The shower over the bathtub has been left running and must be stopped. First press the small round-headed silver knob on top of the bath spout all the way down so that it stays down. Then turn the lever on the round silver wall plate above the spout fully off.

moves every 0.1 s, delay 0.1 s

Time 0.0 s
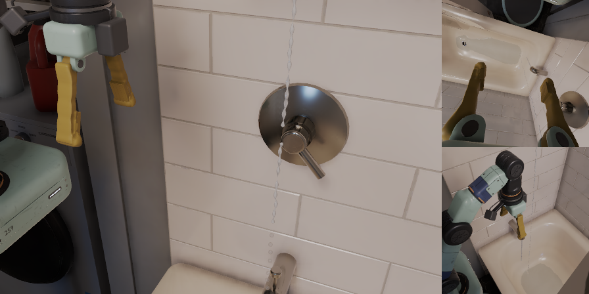C531 R466567372500600500538500593100e425536386

R498502499
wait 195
R507509504499497497500
R517518509498494494494
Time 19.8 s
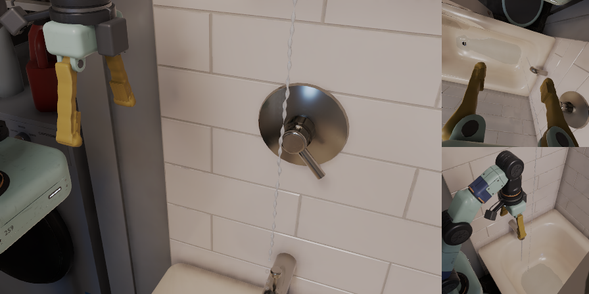C531 R466567372500600500538500593100e425536386

R526526514498491492500
R532532517498490489480
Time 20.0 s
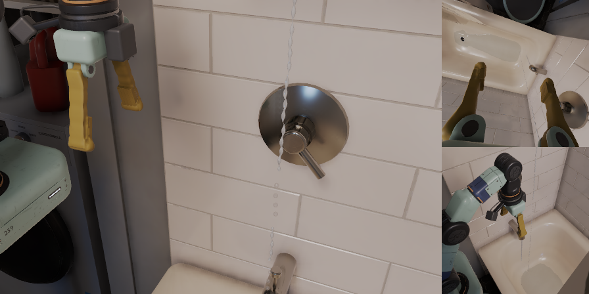C531 R470570374504600498534500594100e424535388

R534536519497490488500
R534537519498490488475
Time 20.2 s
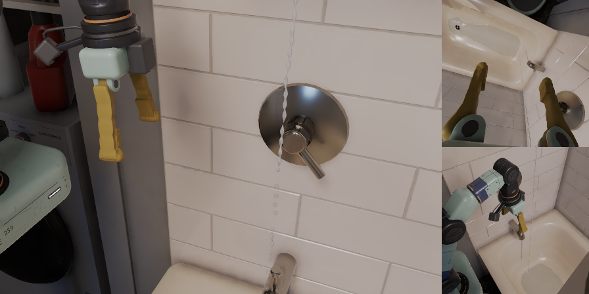C531 R477577378511599497526500596086e423535390

R534538519499490487500
R533539518499491487474
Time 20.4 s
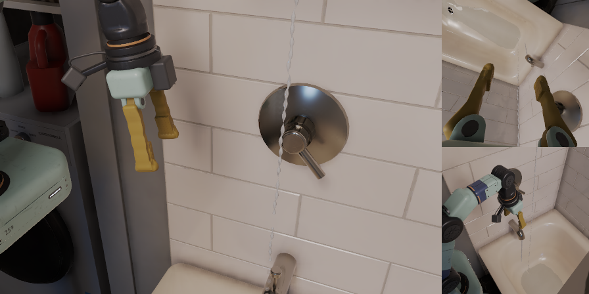C531 R484585382519598496519500598066e423535391

R531539518499492487500
R531540518499493487474
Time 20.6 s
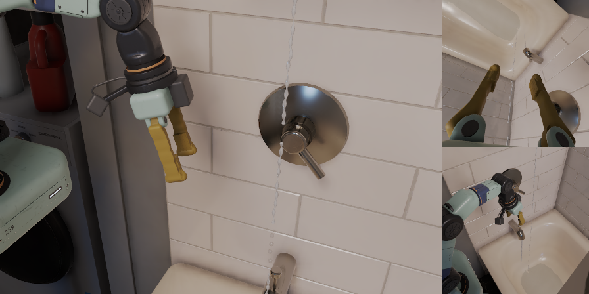C531 R492593386528596497512500599047e424535392

R530540518500494487500
R529541518500494488483
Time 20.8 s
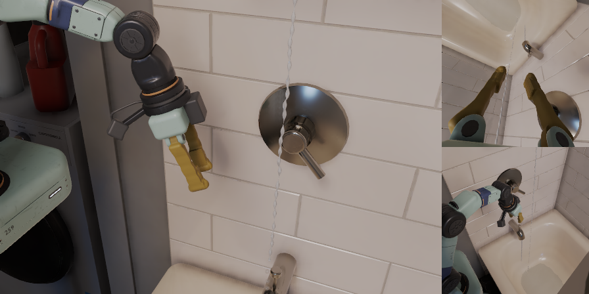C531 R499602390536593498507500600026e427537393

R529542518500494488500
R528542518500494487493
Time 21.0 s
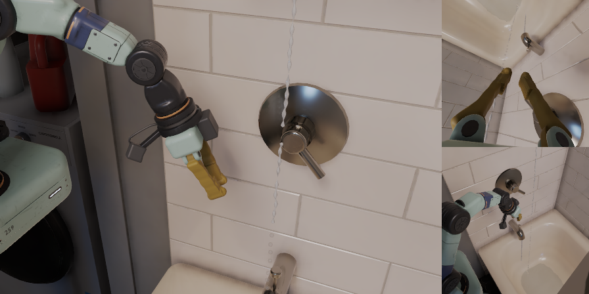C531 R505611394544590499503500600007e432539394

R527543516501495487500
R526543516501496487500
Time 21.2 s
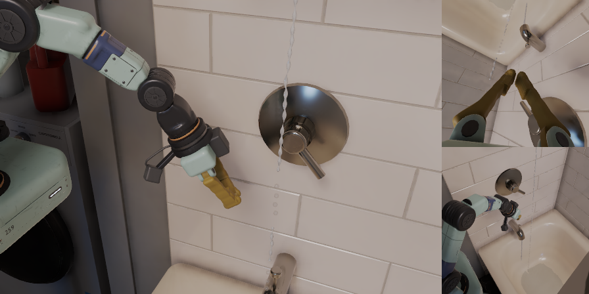C531 R512620399551586501499500600000e437543396

R525544515501496486500
R524545514501496486500
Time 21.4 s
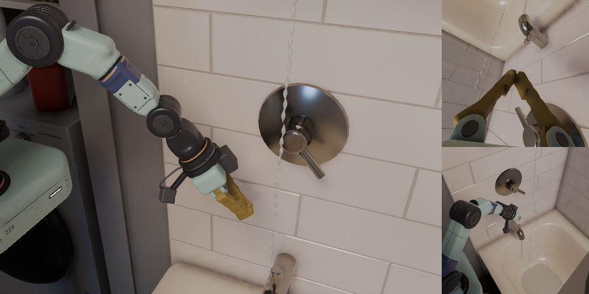C531 R517629402558581503496500600000e444550397

R523545511501497486500
R523545511501497485500
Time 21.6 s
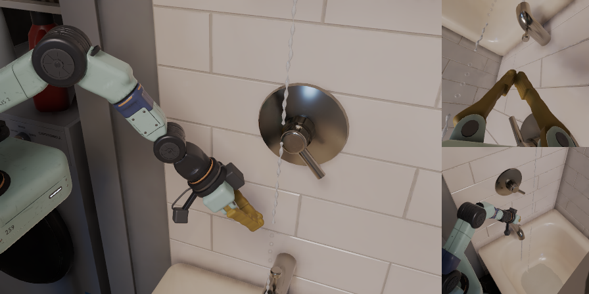C531 R523639406566575505493499600000e449558399

R521545509501497485500
R518543507501498486500
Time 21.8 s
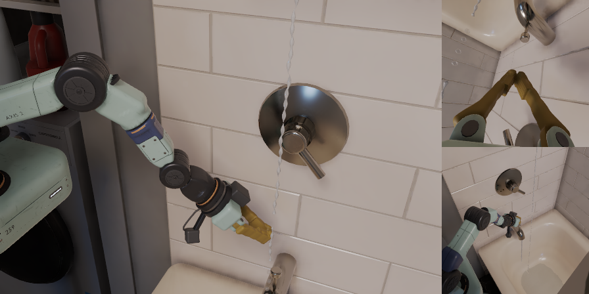C531 R528649408573568507491500600000e454569400

R512534504501499488500
R506523502501500491500
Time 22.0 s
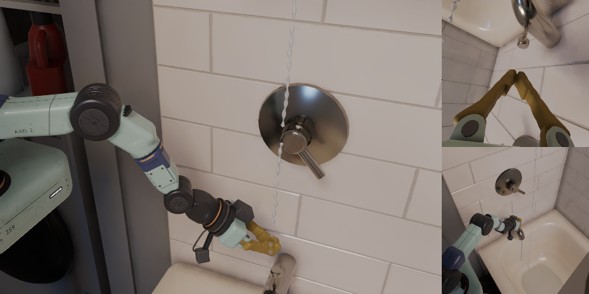C531 R533658410580560509489500599000e456582401

R502512500501500495500
hold
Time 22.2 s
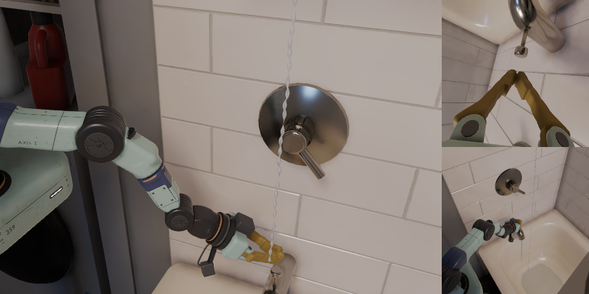C531 R535663411583554509489500599000e456590401

hold
hold
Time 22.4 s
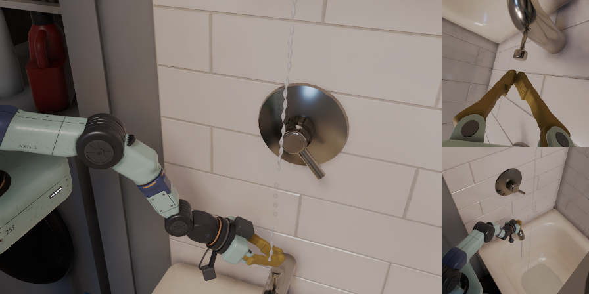C531 R535664411584553510489500599000e456592401

hold
hold
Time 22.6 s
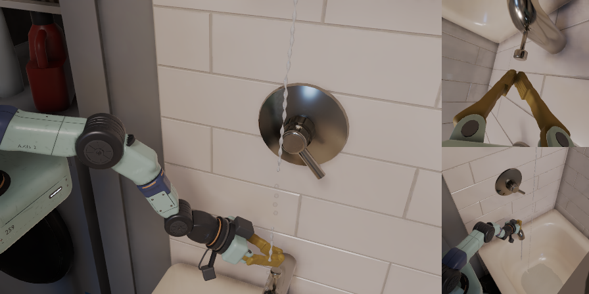C531 R535664411584553510489500599000e456592401

hold
R498502499
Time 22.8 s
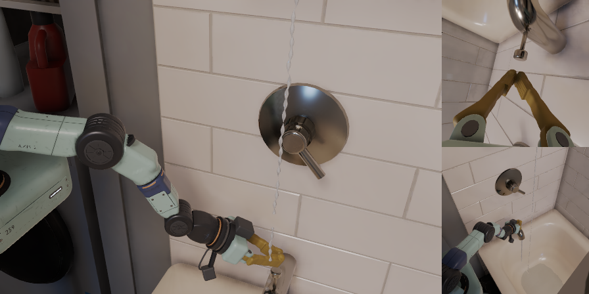C531 R535664411584553510489500599000e456592401

hold
hold
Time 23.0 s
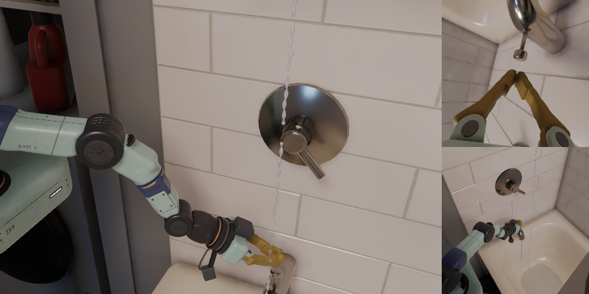C531 R535664411584553510489500599000e456592401

hold
hold
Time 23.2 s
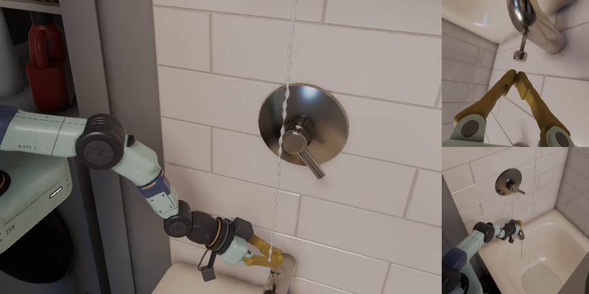C531 R535665410584553510489500599000e456592401

hold
hold
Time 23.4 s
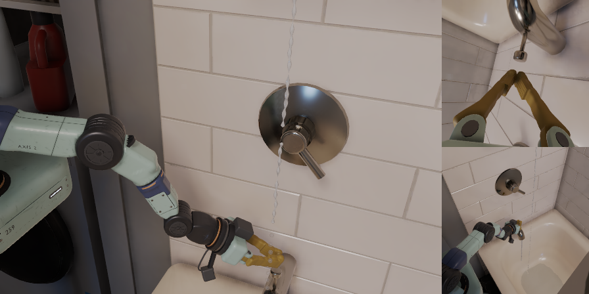C531 R535665410584553510489500599000e456592401

hold
hold
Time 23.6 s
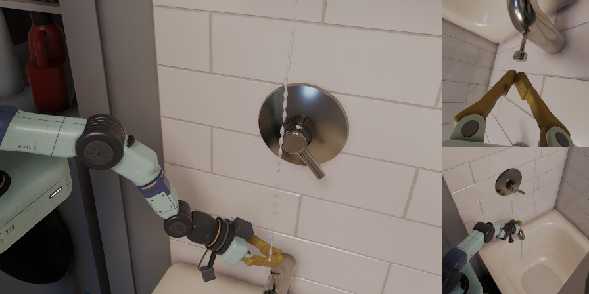C531 R535665410584553510489500599000e456592401

hold
hold
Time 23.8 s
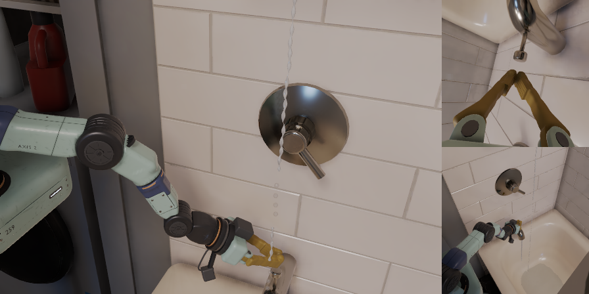C531 R535665411584553510489500599000e456592401

hold
hold
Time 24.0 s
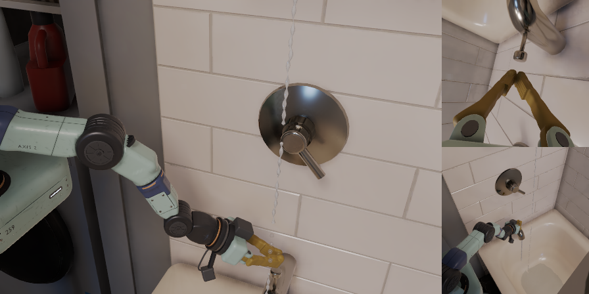C531 R535665410584553510489500599000e456592401

hold
hold
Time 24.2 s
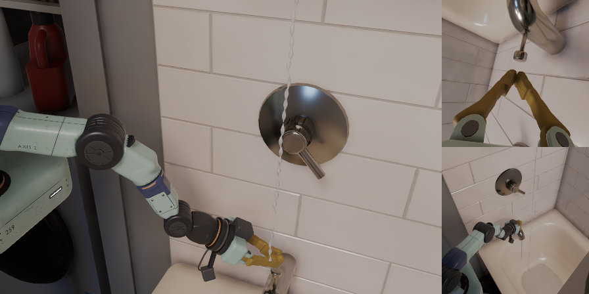C531 R535665410584553510489500599000e456592401

hold
hold
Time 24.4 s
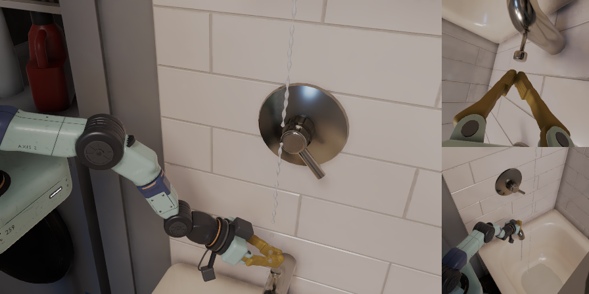C531 R535665410584553510489500599000e456592401

hold
hold
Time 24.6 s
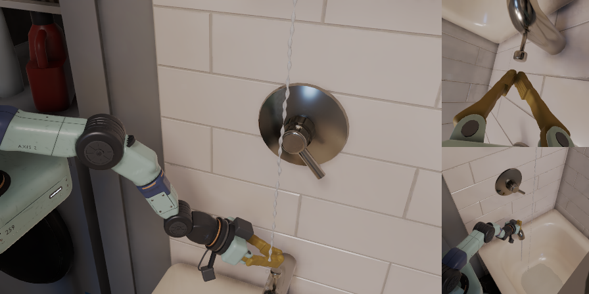C531 R535665410584553510489500599000e456592401

hold
hold
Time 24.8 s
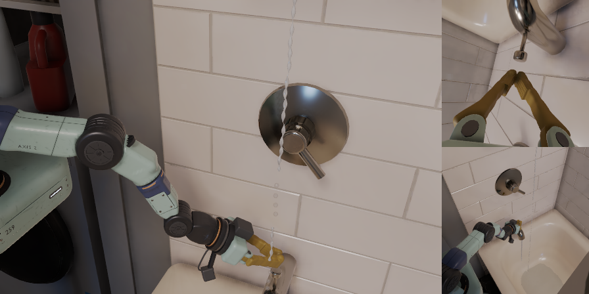C531 R535665410584553510489500599000e456592401

hold
hold
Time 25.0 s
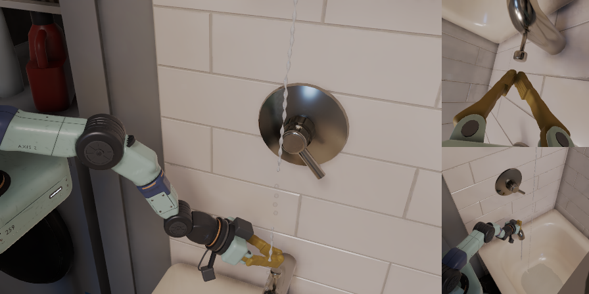C531 R535665410584553510489500599000e456592401

hold
hold
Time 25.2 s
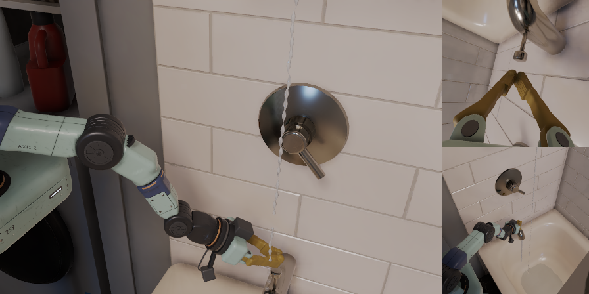C531 R535665410584553510489500599000e456592401

hold
hold
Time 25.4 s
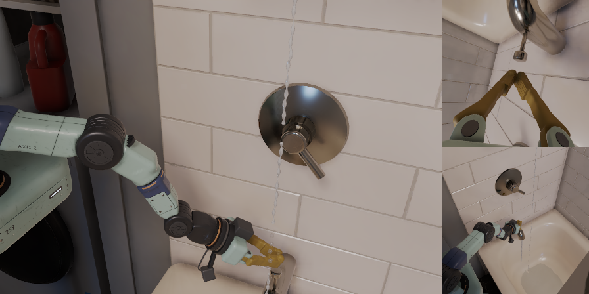C531 R535665410584553510489500599000e456592401

hold
hold
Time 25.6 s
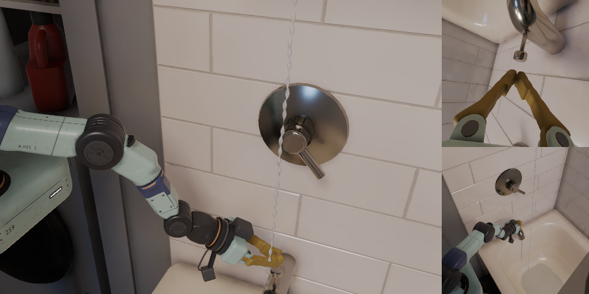C531 R535665410584553510489500599000e456592401

R500507500
R501514500
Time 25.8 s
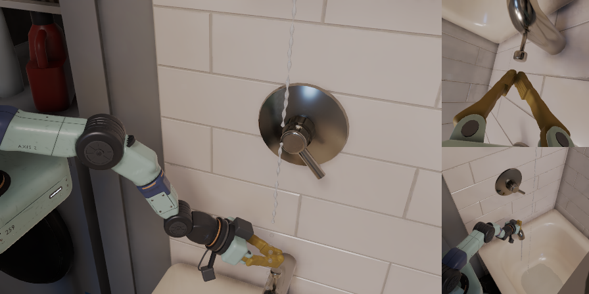C531 R535665410584553510489500599000e456592401

R500515499
R499513499
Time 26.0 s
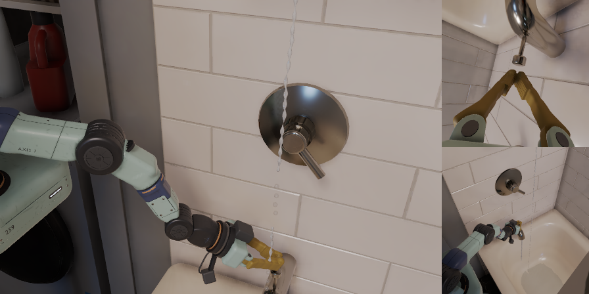C531 R535667411584553510489500599000e455596401

R499511499
R499510499
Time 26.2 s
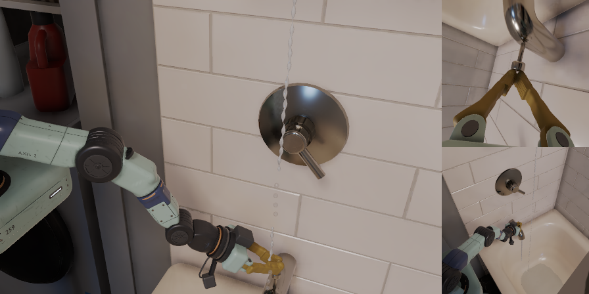C531 R535670411584553510489500599000e455599401

R499509499
R499509499
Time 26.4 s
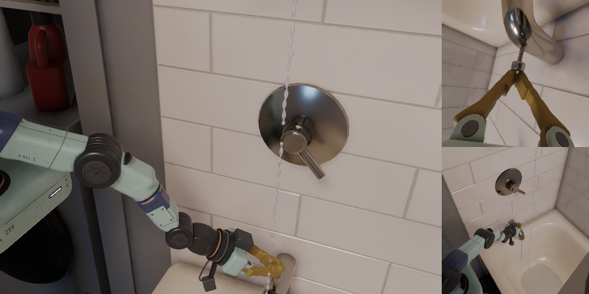C531 R535672411584553510489500599000e454602401

R499508499
R499506499
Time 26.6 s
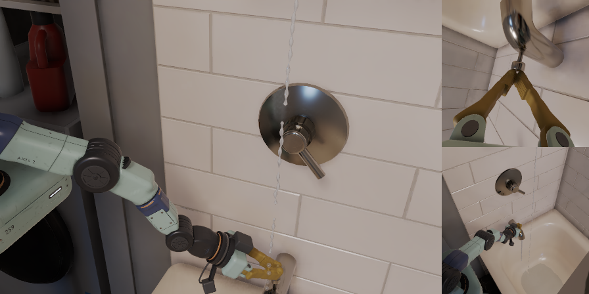C531 R535674411584553510489500599000e453604400

hold
hold
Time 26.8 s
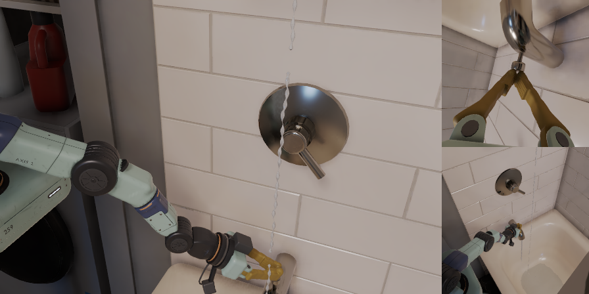C531 R535674411585552510489500599000e453605400

hold
R500496499499500501500
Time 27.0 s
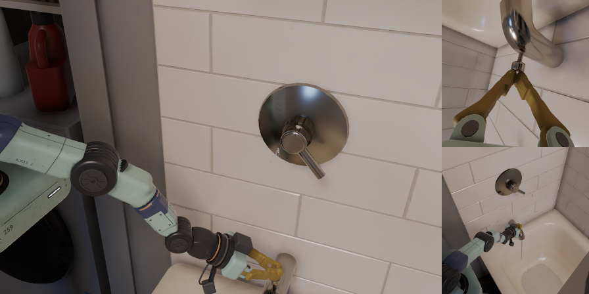C531 R535674411585552510489500599000e453605400

R500484499498499500510
R502467499497498495510
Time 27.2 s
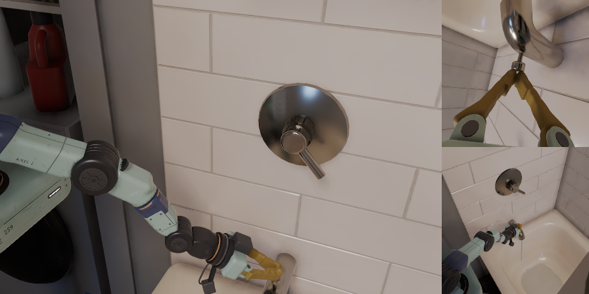C531 R535673410584553509489500599000e453603401

R502457498496497492531
R503454497493497489500
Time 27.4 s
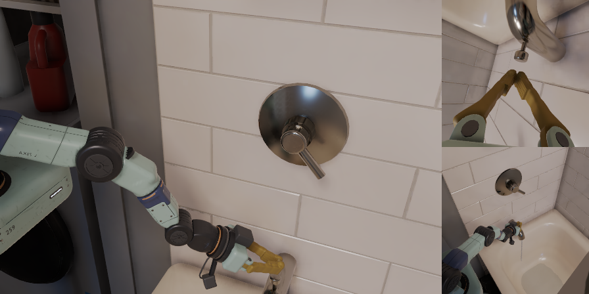C531 R535667410586551510487503599000e455596401

R504456496492496486540
R505460497491496485500
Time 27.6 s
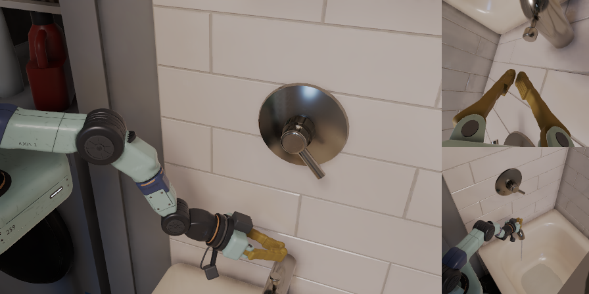C531 R536657410589545509485508599012e456588401

R506464498490496485500
R506467499490497485500
